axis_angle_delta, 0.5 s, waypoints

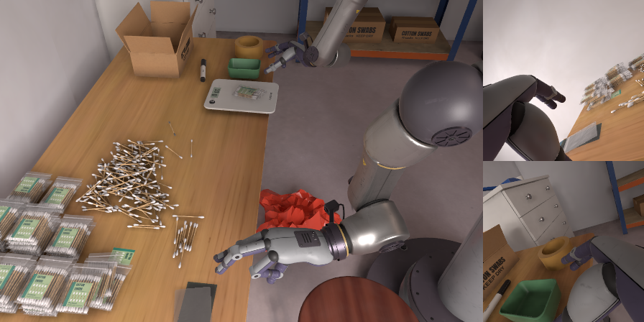R 584 -612 53, 87 -5 -50, -6 -100 0, 106, tips 17 -9 136, 28 114 138, 5 114 138, -11 30 88. L 613 197 69, 65 19 -74, -71 -20 -67, 106, tips 16 12 135, 28 -115 137, 6 -115 138, -11 -30 88. Camera 593 577 695, 6 -73 -68, -100 -6 -1

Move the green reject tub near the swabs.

right position: 3.4 -0.2 -2.0; rotation: -0.80 0.28 -0.53 0.1; gripper: 8.9; thumb: 0.0 1.2 0.1; index: -0.1 -1.0 0.1; middle: 0.0 -1.1 0.0; ring: 0.0 0.0 -0.1
left position: 0.0 0.0 0.0; thumb: 0.0 0.0 0.0; index: 0.0 0.0 0.0; middle: 0.0 0.0 0.0; ring: 0.0 0.0 0.0
